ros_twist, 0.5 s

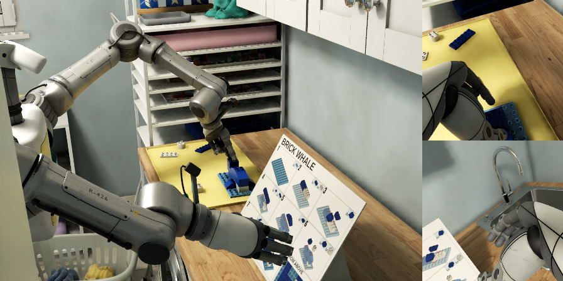R 537 -514 244, 67 47 -57, 57 -82 0, 49, tips 13 18 134, 25 83 135, 7 84 136, -11 84 131. L 690 259 78, 40 -30 -87, 0 -95 32, 26, tips 14 -21 134, 16 -80 136, 7 -47 80, -11 -43 71. Base. Camera 220 -1362 796, 22 90 -36, 97 -25 -4

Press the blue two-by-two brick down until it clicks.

right_twist: {linear: {x: -0.001, y: 0.000, z: 0.001}, angular: {x: 0.00, y: 0.00, z: 0.00}}
right_gripper: {position: 0.049}
right_thumb: {thumb_x: 0.000, thumb_y: 0.000, thumb_z: 0.000}
right_index: {index_x: 0.000, index_y: 0.000, index_z: 0.000}
right_middle: {middle_x: 0.000, middle_y: 0.000, middle_z: 0.000}
right_ring: {ring_x: 0.000, ring_y: 0.000, ring_z: 0.000}
left_twist: {linear: {x: -0.029, y: 0.020, z: 0.029}, angular: {x: 0.00, y: 0.00, z: 0.00}}
left_gripper: {position: 0.026}
left_thumb: {thumb_x: 0.000, thumb_y: 0.000, thumb_z: 0.000}
left_index: {index_x: 0.000, index_y: 0.000, index_z: 0.000}
left_middle: {middle_x: 0.000, middle_y: 0.000, middle_z: 0.000}
left_ring: {ring_x: 0.000, ring_y: 0.000, ring_z: 0.000}
cmd_vel: {linear: {x: 0.000, y: 0.000}, angular: {z: 0.000}}
